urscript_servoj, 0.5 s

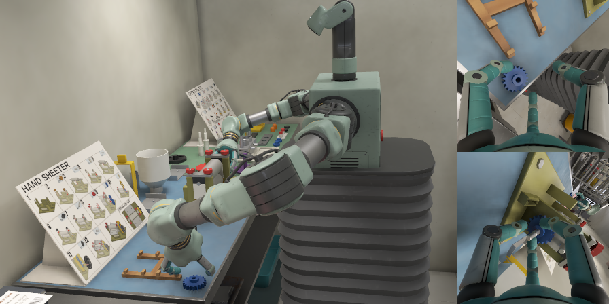R joints 59 63 -75 76 -64 85 58, 474 -303 63, 0 85 -53, 0 53 85, 27, tips 0 -19 146, 20 10 147, -21 10 147. L joints 97 82 -123 106 -66 61 -103, 370 336 59, 5 -67 -74, 5 -74 67, 74, tips 0 45 146, 39 -22 146, -39 -23 147. Torso joints 388. Base. Camera -50 1418 669, 27 -92 -28, -96 -26 -7
servoj([1.0332, 1.1076, -1.3147, 1.3308, -1.1133, 1.4779, 1.0137]) # right
rq_move(206) # right
set_thumb([0.000, -0.019, 0.146]) # right
set_index([0.020, 0.010, 0.147]) # right
set_middle([-0.021, 0.010, 0.147]) # right
servoj([1.6957, 1.4353, -2.1399, 1.8582, -1.1480, 1.0657, -1.7916]) # left
rq_move(123) # left
set_thumb([0.000, 0.045, 0.146]) # left
set_index([0.039, -0.022, 0.146]) # left
set_middle([-0.039, -0.023, 0.147]) # left
set_torso([0.388])
set_base([0.000, 0.000, 0.0000])

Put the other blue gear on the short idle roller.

servoj([1.0320, 1.1026, -1.3154, 1.3389, -1.1141, 1.4678, 1.0218]) # right
rq_move(189) # right
set_index([0.025, 0.017, 0.149]) # right
set_middle([-0.024, 0.017, 0.148]) # right
servoj([1.6075, 1.4003, -2.1486, 1.8099, -1.0828, 0.9904, -1.8615]) # left
rq_move(122) # left
set_middle([-0.039, -0.022, 0.147]) # left
set_base([0.000, 0.000, -0.0004])
